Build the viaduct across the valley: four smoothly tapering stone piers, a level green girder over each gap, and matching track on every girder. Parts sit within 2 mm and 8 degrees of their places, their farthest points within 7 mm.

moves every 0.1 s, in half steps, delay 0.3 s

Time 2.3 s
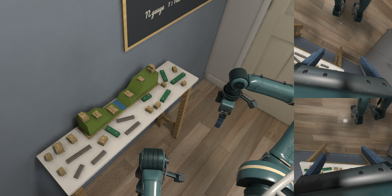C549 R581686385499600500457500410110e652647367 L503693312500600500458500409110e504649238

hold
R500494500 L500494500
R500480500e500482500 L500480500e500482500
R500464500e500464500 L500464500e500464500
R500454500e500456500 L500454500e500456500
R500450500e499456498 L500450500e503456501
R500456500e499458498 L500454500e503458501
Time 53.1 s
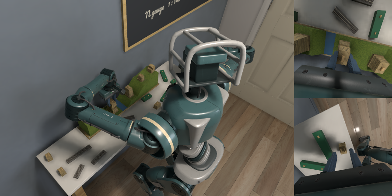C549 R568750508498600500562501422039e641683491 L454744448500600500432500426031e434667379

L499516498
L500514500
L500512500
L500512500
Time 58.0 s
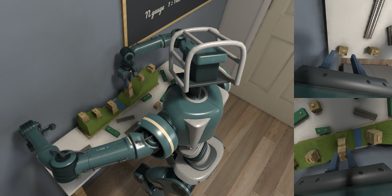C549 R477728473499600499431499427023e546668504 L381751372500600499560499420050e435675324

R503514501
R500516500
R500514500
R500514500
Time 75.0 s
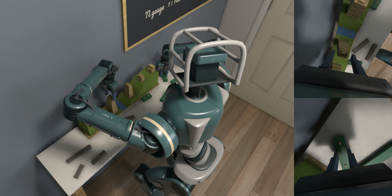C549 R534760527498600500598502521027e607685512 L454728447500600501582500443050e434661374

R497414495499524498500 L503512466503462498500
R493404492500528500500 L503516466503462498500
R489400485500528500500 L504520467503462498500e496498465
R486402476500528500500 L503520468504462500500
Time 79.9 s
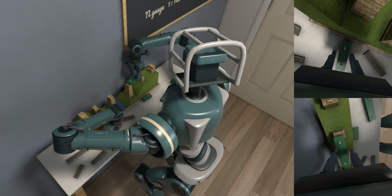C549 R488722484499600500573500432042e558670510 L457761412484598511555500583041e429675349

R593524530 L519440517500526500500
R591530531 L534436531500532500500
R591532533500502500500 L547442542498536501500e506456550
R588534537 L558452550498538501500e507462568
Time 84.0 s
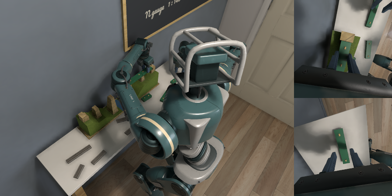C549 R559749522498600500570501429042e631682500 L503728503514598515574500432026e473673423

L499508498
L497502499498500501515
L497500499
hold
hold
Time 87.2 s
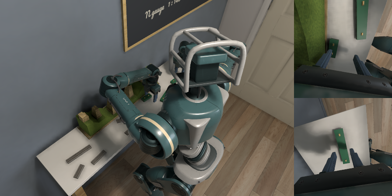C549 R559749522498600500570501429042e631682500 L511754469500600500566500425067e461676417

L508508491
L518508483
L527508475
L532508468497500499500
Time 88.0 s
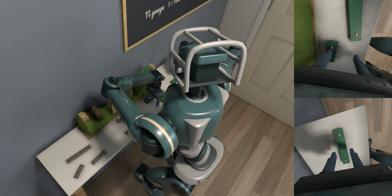C549 R559749522498600500570501429042e631682500 L517759463499600501566501425067e463678418

L494474506
L486464515
L475470526500500500500
L472480532
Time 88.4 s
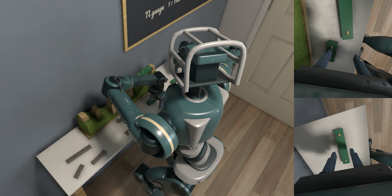C549 R559750522498600500570501429042e631682500 L519757461500600500566500425059e463677418

L476490527
L486494515
L494498506
hold
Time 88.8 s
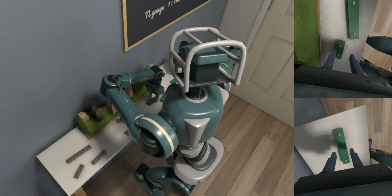C549 R559749522498600500570501429042e631682500 L514752467500600500566500425042e462675417

hold
hold
hold
hold
L501502502
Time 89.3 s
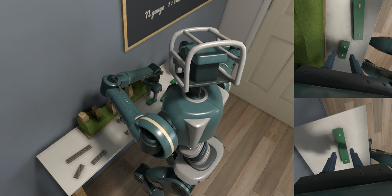C549 R559749522498600500570501429042e631682500 L513751468500600500566500425042e462675417

hold
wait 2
R500512500 L492498491
R500526500 L484498479
R500538500502502499500 L468498465
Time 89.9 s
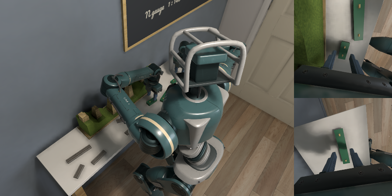C549 R559749522498600500570501429042e631682500 L513752469500600500566500425042e462675417

R500544500 L453500451
R502536499 L440498435
R500522500501500502460 L433498428e437478430
R500510500501500502460 L431496424
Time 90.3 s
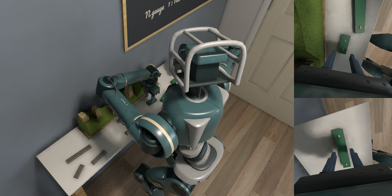C549 R559756522499600500570501428042e630683500 L508751463500600500566500425042e458674414

R500502500500500500460 L430496422
L431498424
R499498498 L431498424
R499488498 L431498424
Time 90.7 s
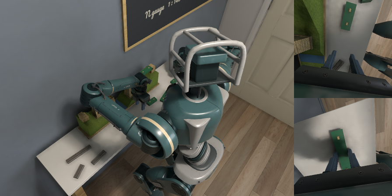C549 R559760522498600501570502428027e629683501 L491750445500600500566500425042e441670394

R498476497 L431498424e470488400
R483464478 L430498422
R468456456 L431496424
R453456437500498500500e476490518 L431496424
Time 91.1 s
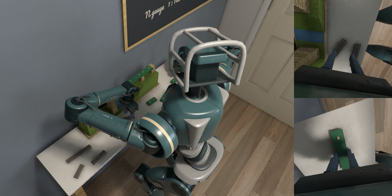C549 R559758521498600501570502428027e630683501 L476750428500600500566500425042e432668373

R443460424e462490526 L432498426
R440464419e452490532 L438502432
R440464419e441492534 L447504443
R437462423e428488532 L465508463
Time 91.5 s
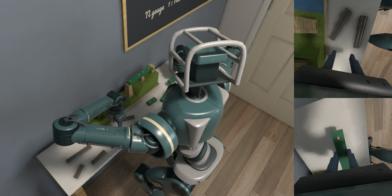C549 R550748509498600501570502429027e625682504 L461749411501600500566500425042e430668347

R433464428498498501500e415482533 L482512480
R429464432 L493510492
R424464435
R420464440 L500500500
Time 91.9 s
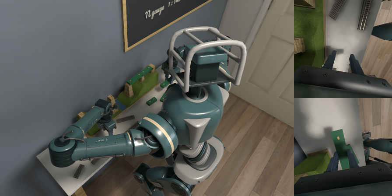C549 R536740491498600501571502430027e609679511 L453751402500600500566500425042e432671334

R416464447500498500500
R410464452e388472497
R409464458e395472489
R407466463e399474480
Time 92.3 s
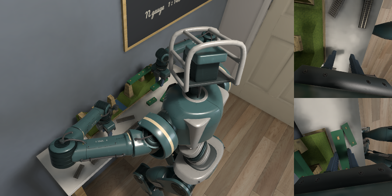C549 R519732478499600500572501430027e585675515 L452751402500600500566500425042e432671334

R405468467498498501500
R402466471
R402468473
R402470473
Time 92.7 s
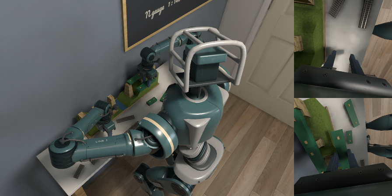C549 R498725470499600500572500431027e561669511 L452751402500600500566500425042e432671334

R402474473501498502500
R410488476
R425504481e442498455
R455518489
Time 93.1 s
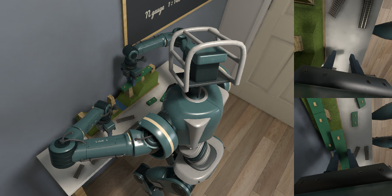C549 R479719464499600499573500431027e547667505 L452751402500600500566500425042e432671334

R480522498
R496516500
hold
R500500500
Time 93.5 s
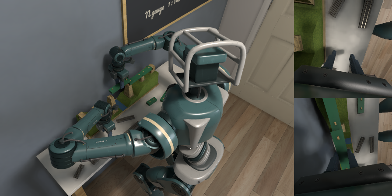C549 R466720460499600499573500432027e533667495 L452751402500600500566500425042e432671334

hold
hold
R500504500
R500508500
R501512502
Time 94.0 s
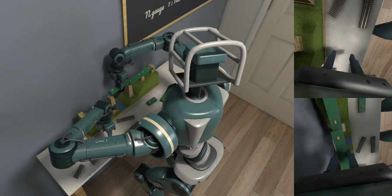C549 R465721460499600499573501432027e533668495 L452751402500600500566500425042e432671334

R501514502
R500516500
R500518500
R500518500
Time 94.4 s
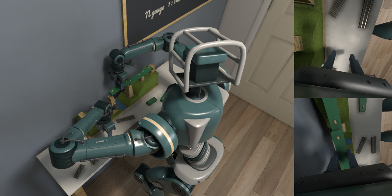C549 R465723461499600499573501432027e533669495 L452751402500600500566500425042e432671334

R500516500
R500516500
R501518502
hold
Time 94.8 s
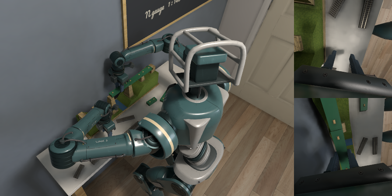C549 R465727460498600499573501432027e533671495 L452751402500600500566500425042e432671334

R501516502499500498500
hold
hold
R501508502
R500502500499500498515
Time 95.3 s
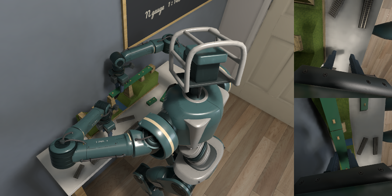C549 R465727460498600499573501432027e533671496 L453751402500600500566500425042e432671334

hold
R500500500500500500500
hold
hold
hold
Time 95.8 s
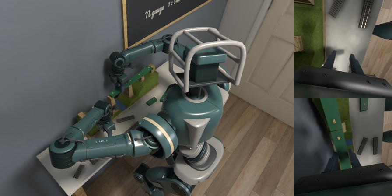C549 R465727460499600499573500432039e533672495 L452751402500600500566500425042e432671334

R500498500
R500488500
R505476504 L501500502
R524468518 L507500508
R548466535e547476533 L517500518
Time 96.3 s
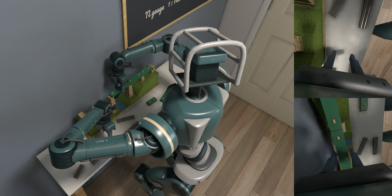C549 R465726460499600499573500432042e533671495 L452751402500600500566500425042e432671334

R568474551 L533498537
R581488562 L548498551
R584496567 L560498565
R584498567 L565498573e499490611
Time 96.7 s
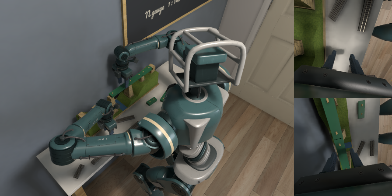C549 R475720467499600499573501432042e542667502 L456751406500600500566500425042e431670341

R581498569e593502534 L569498576e507490613
R579498573e593500525 L569496576e515496611
R574500577 L571496575e525498608
R570498582 L571498575
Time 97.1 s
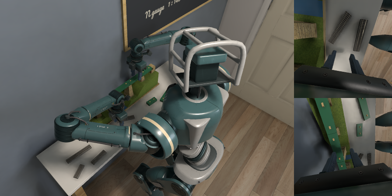C549 R491719480498600499573501432042e558668510 L468751419500600499566499425042e430669358

R565498585 L569498576
R561498587 L568496574
R558504589 L568496574
R555514588e558510497 L569496576
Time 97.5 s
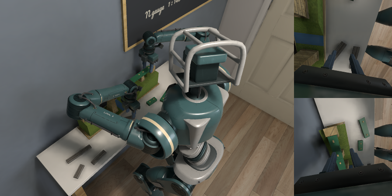C549 R509718500498600499573501432042e583670515 L486750438500600499566500425042e437669387

R551534584e548512495 L569498576
R544554572 L568498574
R531570549 L562500568
R517572529 L552504555
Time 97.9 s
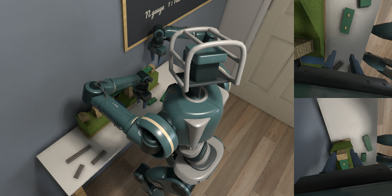C549 R521722520498600499573501432042e596673514 L501749455500600499566499425042e450671406

R508556514 L534510536
R502534503 L516512521
R500516500 L505508509
hold
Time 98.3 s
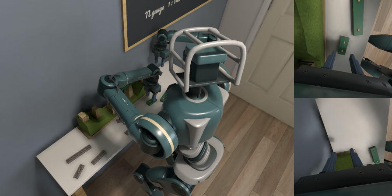C549 R525735527498600499573501432042e600678514 L512750466500600499566500425042e459674415

hold
hold
hold
hold
hold
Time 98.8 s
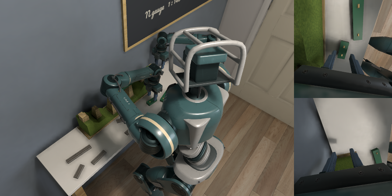C549 R525738527498600500573501432042e600679514 L513751468500600500566500425042e462675417

L498500501
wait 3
L502512499
L502526499
R498500501 L500538500
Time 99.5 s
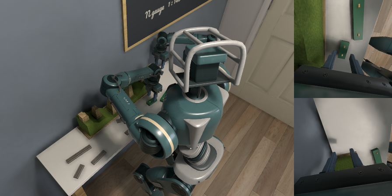C549 R525738527498600500573501432042e600679514 L513751468500600500566500425042e462675417

L500544500
L500536500
L500522500
L500510500
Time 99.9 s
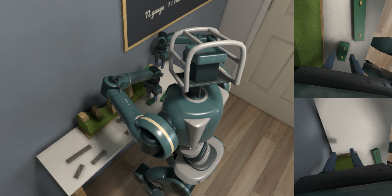C549 R525738527498600500573501432042e600679514 L513756468500600500566500425042e463678418

hold
hold
L500500500500500500460
L500500500500500500460
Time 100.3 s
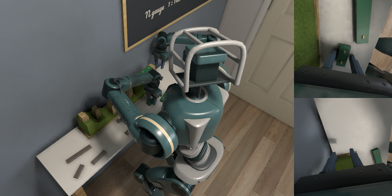C549 R525738527498600500573501432042e600679514 L513762468500600500566500425042e463681418

L500500500500500500462
hold
hold
hold
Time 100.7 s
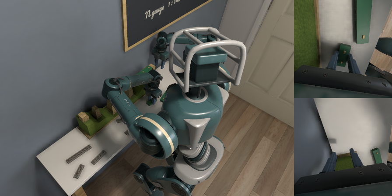C549 R525738527498600500573501432042e600679514 L513762468500600500566500425027e463681418

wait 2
L500498500
L500488500
R501500497 L495474496
R506502490500498500500 L476460482
R510502478 L454452464500498500500
R520504459500494500500 L438452448
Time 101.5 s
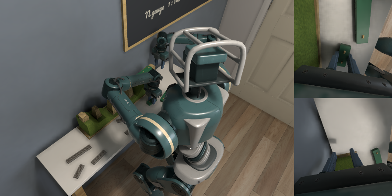C549 R525738527498600500573501432042e600679514 L513760468500600500566500425027e462679418

R531506441500490500500 L428454440499496498500e435460431
R541510426500490500500 L423456438e436460421
R545510414500490500500 L420456437498498501500
R545512410500488500500 L419456438498496501500
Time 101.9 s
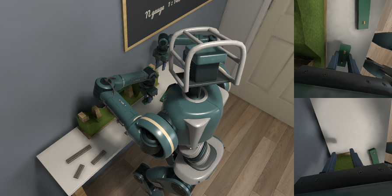C549 R528739522498600500575501433042e603680513 L504751461500600500567500425027e453673410

R541512407500486500500 L417456444
R527516406499488498500 L415458448498498501500
R509520407499488498500 L412458451498496501500
R486524423499488498500e454500520 L410458455
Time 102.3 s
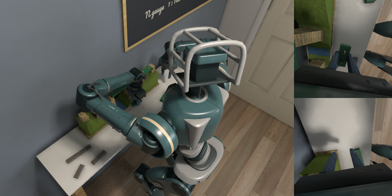C549 R538742502498600501581502441042e615681509 L484740446500600500569500428027e438665386

R467526443498490501500e433500520 L407458459500498500500
R468524465498494501500 L406458461500496500500
R483520482 L406458464e495490431
R494510494500498500500 L404460465498496501500e499492443
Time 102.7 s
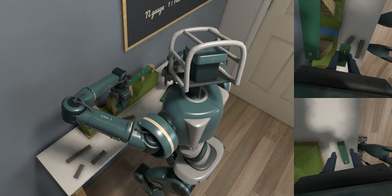C549 R539746485499600500585501448042e610682511 L467732436500600500570500429027e433662371

L404466465e500500447
L410480468e500504456
L422494473500498500500
L451512482
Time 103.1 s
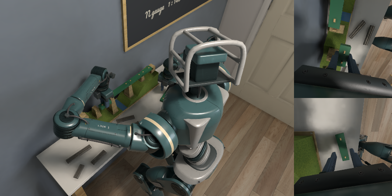C549 R535750480498600500587501450042e602683513 L446723428501600500572499431027e431661355

L477522492499498503500
L493514500
L500504500
hold
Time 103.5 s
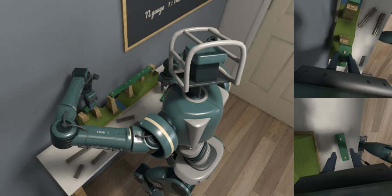C549 R535749480498600500587501451042e602683513 L430722422501600499573499432027e431663347

hold
L501504502
L501508502499500498500
L500512500
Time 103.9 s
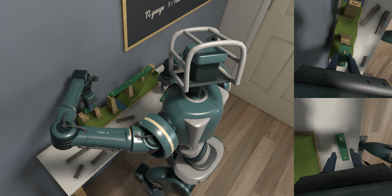C549 R535749480498600500587501451042e602683513 L429723422500600499573500432027e431663347

L500514500
L500516500
L500518500
L500518500
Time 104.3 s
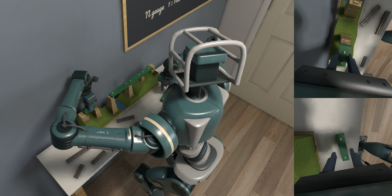C549 R535750480498600500587501451042e602683513 L429725422501600499573499432027e431664348

L502516499
L502516499
L502520499
hold
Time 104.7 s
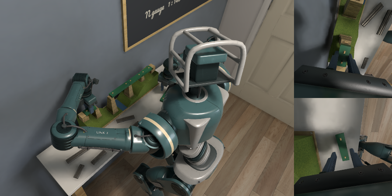C549 R535749480498600500587501451042e602683513 L429728422500600499573499432027e430666348

hold
R498514501 L500508500
R499526503 L500502500499500498515
R501538502
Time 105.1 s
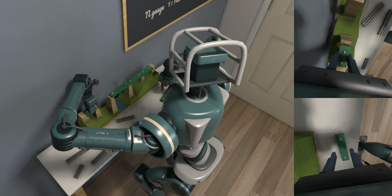C549 R535749480498600500587501451042e602683513 L429729422500600500573500432027e430666348

R500544500
R500536500 L500498500
R500522500500500500460 L500496500
R500510500500500500460 L500486500
